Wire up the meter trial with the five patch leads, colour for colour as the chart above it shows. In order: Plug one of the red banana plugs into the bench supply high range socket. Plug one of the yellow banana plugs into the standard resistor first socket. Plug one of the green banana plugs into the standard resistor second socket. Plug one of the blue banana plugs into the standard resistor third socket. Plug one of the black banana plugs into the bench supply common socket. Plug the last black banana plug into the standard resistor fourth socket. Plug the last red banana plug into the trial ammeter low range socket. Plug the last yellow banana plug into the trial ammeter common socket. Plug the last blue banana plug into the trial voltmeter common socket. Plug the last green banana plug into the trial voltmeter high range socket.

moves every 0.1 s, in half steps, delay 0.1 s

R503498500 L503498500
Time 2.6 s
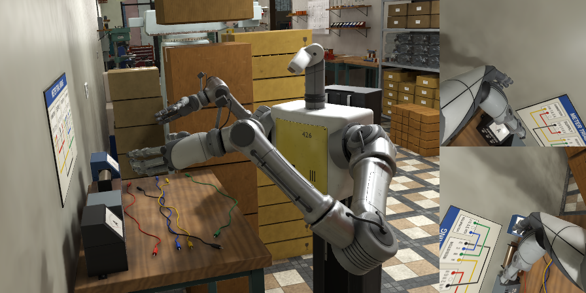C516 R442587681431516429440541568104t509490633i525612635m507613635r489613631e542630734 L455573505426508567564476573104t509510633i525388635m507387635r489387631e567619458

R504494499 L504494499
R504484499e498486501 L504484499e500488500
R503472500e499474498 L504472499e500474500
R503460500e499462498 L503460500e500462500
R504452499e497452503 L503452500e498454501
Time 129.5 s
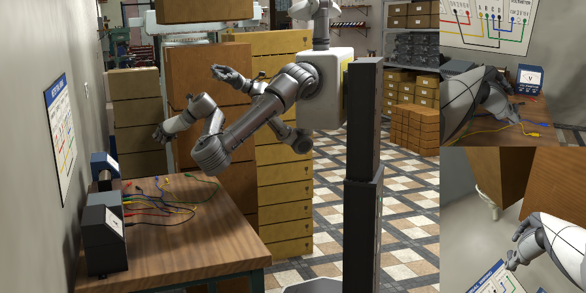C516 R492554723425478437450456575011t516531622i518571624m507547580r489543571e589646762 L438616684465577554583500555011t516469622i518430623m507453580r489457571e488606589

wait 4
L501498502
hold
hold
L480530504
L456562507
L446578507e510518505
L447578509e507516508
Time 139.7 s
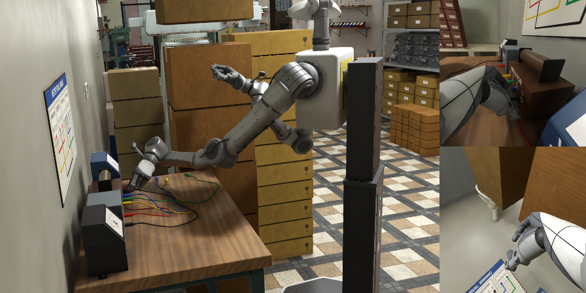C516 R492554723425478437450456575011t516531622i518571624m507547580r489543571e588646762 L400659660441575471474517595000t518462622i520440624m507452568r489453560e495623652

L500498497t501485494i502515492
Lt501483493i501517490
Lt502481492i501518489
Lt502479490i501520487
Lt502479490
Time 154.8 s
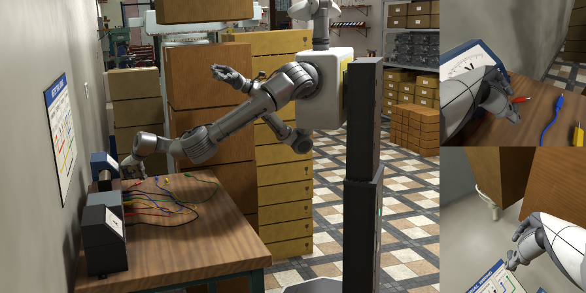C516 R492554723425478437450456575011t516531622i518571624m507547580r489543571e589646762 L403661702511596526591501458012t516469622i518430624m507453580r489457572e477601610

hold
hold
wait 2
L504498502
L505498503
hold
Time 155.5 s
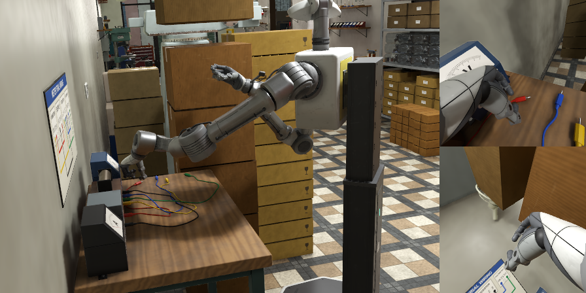C516 R492554723425478437450455575011t516531622i518571624m507547580r489543571e589646762 L403661702512596525591500458012t516469622i518430624m507453580r489457572e477601610

hold
hold
L498512510e494500521
L496528520
L497532518
L501526510
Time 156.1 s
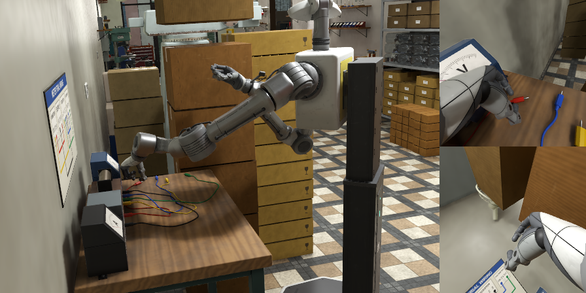C516 R492554723425478437450455575011t516531622i518571624m507547580r489543571e588646762 L402665705512596525591500458012t516469622i518430624m507453580r489457572e476602615

L501518502
L503512500
hold
hold
hold
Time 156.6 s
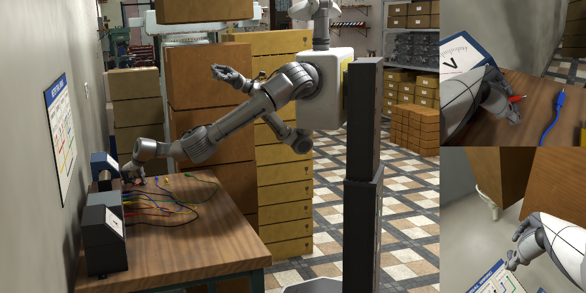C516 R492554723425478437450455575011t516531622i518571624m507547580r489543571e588646762 L402669706511596525591500458012t516469622i518430623m507453580r489457572e477604616

Lt500497500i500503500
Lt501495500i501505500
hold
Lt500496500i500504500
Lt501496500i500504500
Li500504501
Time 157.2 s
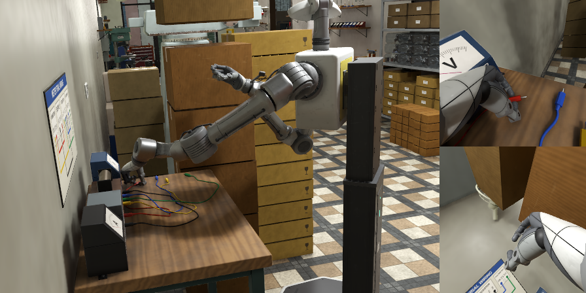C516 R492554723425478437450455575011t516531622i518571624m507547580r489543571e588646762 L402669706511596525591500458003t517463622i519435623m507453580r489457572e477604616

Lt500499501i500501501
Lt500497499i500503499m500500499r500500499
Lt500493497i501506496m500500497r500500497
Lt501490496i502509495m500500496
Lt501491497r500500497
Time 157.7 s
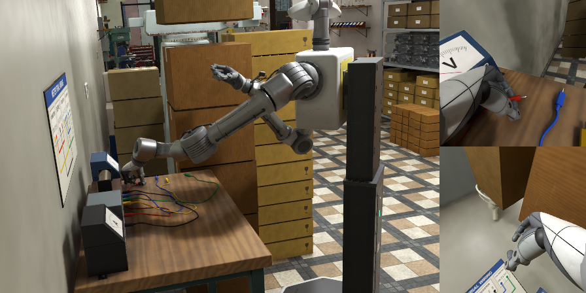C516 R492554723425478437450456575011t516531622i518571624m507547580r489543571e588646762 L402669706511596525591500458000t518462621i519438622m507453577r489457569e477604616

Lt500492498i501507498m500500497r500500497
Lt500494498i500506498m500500497r500500497
Lt500495499i500505499m500500497r500500497
Lt500494498i501506497m500500497r500499497
L502488499t500492498i501508497m500500497r500499497
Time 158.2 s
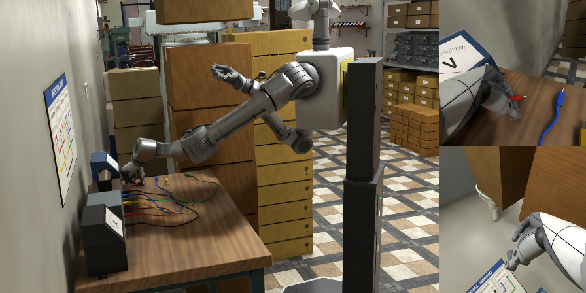C516 R492554723425478437450455575011t516531622i518571624m507547580r489543571e588646762 L402669706512596525591500458000t518462622i519437623m507453573r489456565e477604616

L503470500t501491497i502509496m500500497r500499497
L518460500499494498500t500494498i501505498m500500497r500499497
L544462496497480497500t500494498m500499497
L560470487498470494500t500495498r500499499
L561476476499464493500t500494498m500499499r500498499
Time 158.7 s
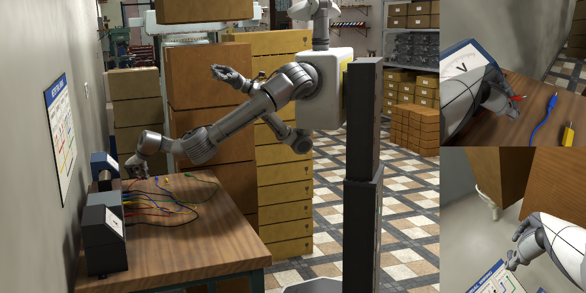C516 R492554723425478437450455574011t516531622i518571624m507547580r489543571e588646762 L409661704510596525595498470001t518461622i519437623m507452568r489455561e479605610

L558480466499462493500t500493498i501507497e518516466
L554480453498462491500t500492497i501508496
L554482443498462491500t501491497i502509496
L553484433498462491500t501491497
L554486422498462491500t501490497i502509496
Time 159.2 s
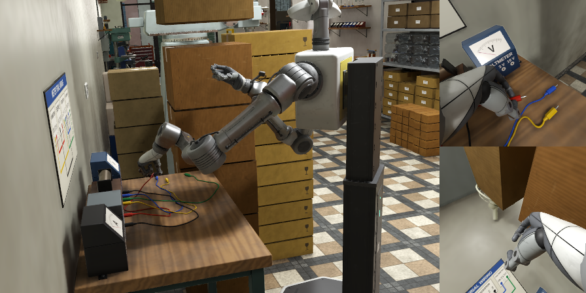C516 R492554723425478437450455574011t516531622i518571624m507547580r489543571e588646762 L423656691507596528599491506000t518461622i520438623m507452568r489453560e486609597

L553486415499462490500t501490497
L551488409501462492500e531498438
L547488401501464492500
L546490397501464492500
L543492394501464492500
